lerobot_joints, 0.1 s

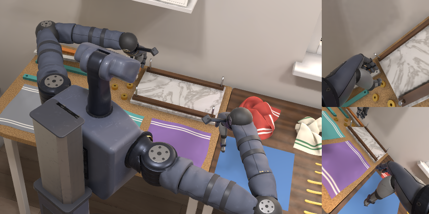R joints 96 83 -82 133 -86 64 -170, 405 -245 932, 0 0 -100, 74 67 0, 96, tips 15 -12 123, 21 106 124, 4 106 125, -13 107 122, -28 104 102. L joints 93 57 -89 120 57 -88 83, 528 244 892, 0 -1 -100, -94 -35 1, 27, tips 15 -25 124, 21 -68 125, 4 -67 125, -12 -68 122, -28 -70 109. Torso joints 559. Base. Camera -675 -733 2144, 59 42 -69, 63 -77 8
{"right_j1.pos": 96.2, "right_j2.pos": 82.8, "right_j3.pos": -81.7, "right_j4.pos": 132.8, "right_j5.pos": -85.5, "right_j6.pos": 63.5, "right_j7.pos": -170.0, "right_grip.pos": 100, "right_thumb_x.pos": 15.0, "right_thumb_y.pos": -12.0, "right_thumb_z.pos": 123.1, "right_index_x.pos": 21.1, "right_index_y.pos": 105.6, "right_index_z.pos": 124.2, "right_middle_x.pos": 4.0, "right_middle_y.pos": 106.3, "right_middle_z.pos": 125.3, "right_ring_x.pos": -12.5, "right_ring_y.pos": 106.7, "right_ring_z.pos": 121.6, "right_little_x.pos": -28.1, "right_little_y.pos": 104.4, "right_little_z.pos": 102.2, "left_j1.pos": 93.4, "left_j2.pos": 56.8, "left_j3.pos": -88.8, "left_j4.pos": 119.6, "left_j5.pos": 57.3, "left_j6.pos": -87.9, "left_j7.pos": 83.4, "left_grip.pos": 28, "left_thumb_x.pos": 15.4, "left_thumb_y.pos": -25.5, "left_thumb_z.pos": 124.3, "left_index_x.pos": 20.7, "left_index_y.pos": -67.7, "left_index_z.pos": 124.9, "left_middle_x.pos": 4.4, "left_middle_y.pos": -67.2, "left_middle_z.pos": 124.8, "left_ring_x.pos": -12.1, "left_ring_y.pos": -68.3, "left_ring_z.pos": 121.6, "left_little_x.pos": -28.0, "left_little_y.pos": -70.5, "left_little_z.pos": 109.4, "t1.pos": 559.5, "forward.pos": 0.0, "left.pos": 0.0, "turn_left.pos": 0.0}

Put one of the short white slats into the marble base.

{"right_j1.pos": 96.2, "right_j2.pos": 82.8, "right_j3.pos": -81.7, "right_j4.pos": 132.8, "right_j5.pos": -85.6, "right_j6.pos": 63.5, "right_j7.pos": -170.0, "right_grip.pos": 100, "right_thumb_x.pos": 14.9, "right_thumb_y.pos": -12.0, "right_thumb_z.pos": 123.1, "right_index_x.pos": 21.1, "right_index_y.pos": 105.6, "right_index_z.pos": 124.3, "right_middle_x.pos": 3.9, "right_middle_y.pos": 106.3, "right_middle_z.pos": 125.3, "right_ring_x.pos": -12.6, "right_ring_y.pos": 106.7, "right_ring_z.pos": 121.6, "right_little_x.pos": -28.2, "right_little_y.pos": 104.3, "right_little_z.pos": 102.2, "left_j1.pos": 92.3, "left_j2.pos": 63.1, "left_j3.pos": -88.0, "left_j4.pos": 118.0, "left_j5.pos": 57.3, "left_j6.pos": -83.6, "left_j7.pos": 76.8, "left_grip.pos": 28, "left_thumb_x.pos": 15.3, "left_thumb_y.pos": -25.6, "left_thumb_z.pos": 124.3, "left_index_x.pos": 20.8, "left_index_y.pos": -68.1, "left_index_z.pos": 125.0, "left_middle_x.pos": 4.4, "left_middle_y.pos": -67.1, "left_middle_z.pos": 124.9, "left_ring_x.pos": -12.1, "left_ring_y.pos": -67.8, "left_ring_z.pos": 121.6, "left_little_x.pos": -28.0, "left_little_y.pos": -70.7, "left_little_z.pos": 109.4, "t1.pos": 559.6, "forward.pos": 0.0, "left.pos": 0.0, "turn_left.pos": 0.0}
